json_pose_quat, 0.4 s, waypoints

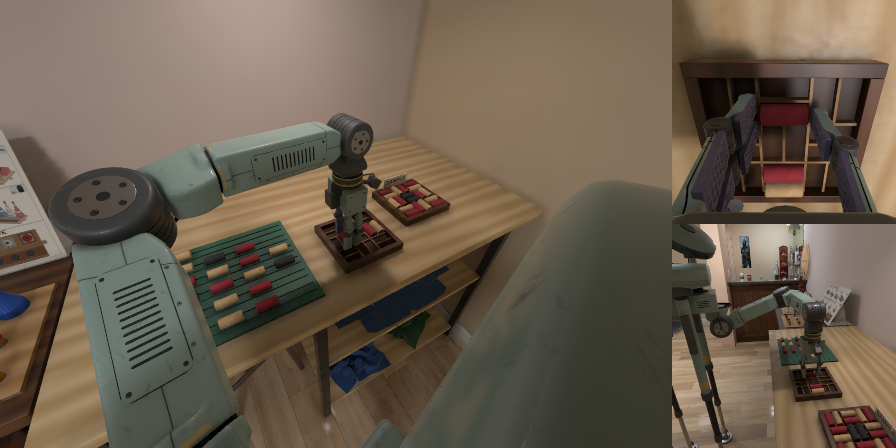R 540 -404 42, 0 0 -100, 97 -26 0, 48. Base. Camera 217 -59 475, 55 -53 -65, -70 -72 0
{"arm": {"position": [0.540, -0.404, 0.042], "rotation": [0.003, 0.792, 0.610, 0.000], "gripper": 0.048}, "base": [0.000, 0.000, 0.000]}

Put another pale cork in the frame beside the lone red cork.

{"arm": {"position": [0.543, -0.399, 0.068], "rotation": [0.001, 0.810, 0.587, -0.001], "gripper": 0.054}}
